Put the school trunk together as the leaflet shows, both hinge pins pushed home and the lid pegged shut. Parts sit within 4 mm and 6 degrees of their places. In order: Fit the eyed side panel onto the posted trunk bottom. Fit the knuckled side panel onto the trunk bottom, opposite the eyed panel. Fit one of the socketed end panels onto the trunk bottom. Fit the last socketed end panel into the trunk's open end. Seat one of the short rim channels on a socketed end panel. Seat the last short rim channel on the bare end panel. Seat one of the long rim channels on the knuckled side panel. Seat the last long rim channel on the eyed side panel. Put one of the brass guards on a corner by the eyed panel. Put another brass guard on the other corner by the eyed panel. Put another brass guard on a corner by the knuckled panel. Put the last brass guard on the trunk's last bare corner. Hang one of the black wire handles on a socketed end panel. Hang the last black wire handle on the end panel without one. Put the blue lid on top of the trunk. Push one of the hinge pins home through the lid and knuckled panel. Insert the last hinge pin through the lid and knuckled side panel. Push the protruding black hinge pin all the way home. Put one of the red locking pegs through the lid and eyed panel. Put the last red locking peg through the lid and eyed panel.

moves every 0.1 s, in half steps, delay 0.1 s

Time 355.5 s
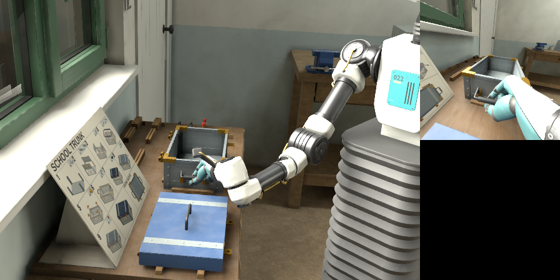C522 R494671577445578530512472595000t515541623i517551624m506544565r490538559l479537555e581642586

R502496504
Rr499500499
Rr499500500
hold
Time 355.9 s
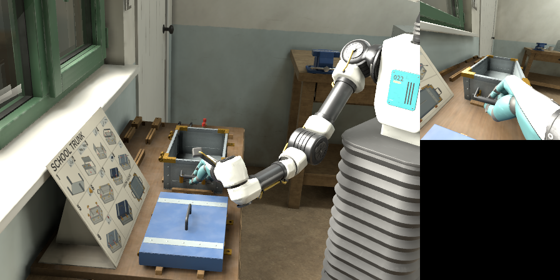C522 R494671578445578530512472595000t515541623i517551624m506544565r491538558l479537555e581642587

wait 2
R502496501r499501501
R502496504
hold
R502496504r501500500
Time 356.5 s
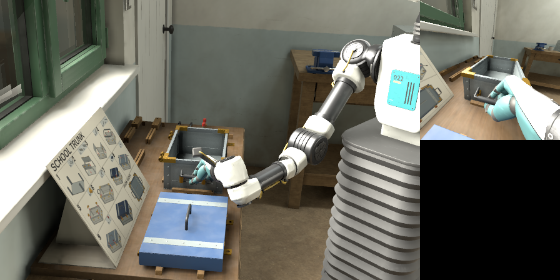C522 R494671578445578530512472595000t515541623i517551624m506544565r490538559l479538555e581642587

Rr501500499
R503496502r501499498
R503496502r500499499
hold
